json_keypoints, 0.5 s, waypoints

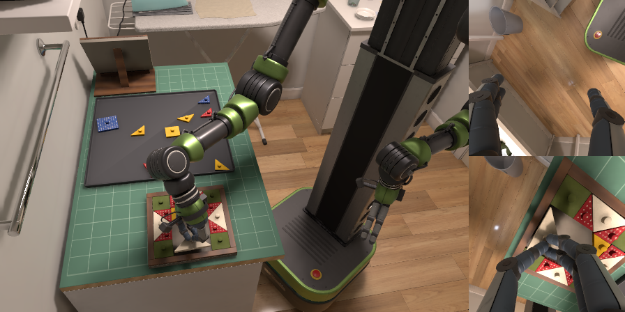R 646 -36 63, 0 0 -100, 12 -99 0, 0, tips 0 -6 145, 12 8 147, -12 3 146. L 213 240 21, 36 24 -90, -89 -20 -41, 126, tips 0 75 145, 12 -74 147, -12 -74 147. Base. Camera 895 369 870, -47 -50 -73, -76 64 5
{"right": {"points": [645.5, -35.9, 182.7, 644.7, -25.7, 62.7, 647.1, -45.6, 62.7], "thumb": [0.0, -6.2, 144.7], "index": [11.5, 7.8, 146.7], "middle": [-11.5, 3.4, 145.7]}, "left": {"points": [168.9, 210.9, 128.5, 147.9, 225.0, -9.7, 277.5, 254.6, 50.9], "thumb": [0.0, 75.2, 145.4], "index": [11.5, -74.1, 146.5], "middle": [-11.5, -74.1, 146.5]}, "base": [0.0, 0.0, 0.000]}

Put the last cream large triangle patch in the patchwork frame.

{"right": {"points": [646.8, -32.7, 164.8, 646.0, -22.6, 44.8, 648.1, -42.5, 44.8], "thumb": [0.0, -2.3, 143.2], "index": [11.5, 3.8, 144.9], "middle": [-11.5, 2.2, 145.0]}, "left": {"points": [169.1, 210.8, 128.5, 147.9, 225.0, -9.6, 277.6, 254.5, 50.8]}, "base": [0.2, 0.0, 0.000]}
